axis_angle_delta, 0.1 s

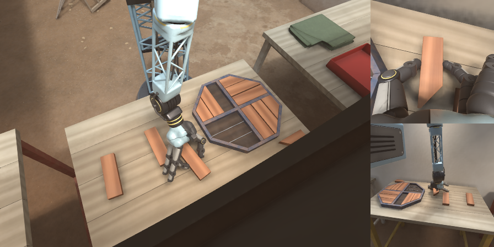R 747 -11 828, 59 25 -77, 42 -91 3, 51, tips 0 -39 176, 30 124 158, 0 36 178, -30 120 161. Base. Camera 983 -105 1586, -47 12 -88, 22 97 1

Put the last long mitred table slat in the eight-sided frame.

position: 0.0 0.0 0.1; gripper: 3.5; thumb: 0.0 2.4 -0.7; index: 0.0 -0.8 0.6; middle: 0.0 -3.7 -1.3; ring: 0.0 -0.7 0.5
base: 0.0 0.0 0.0
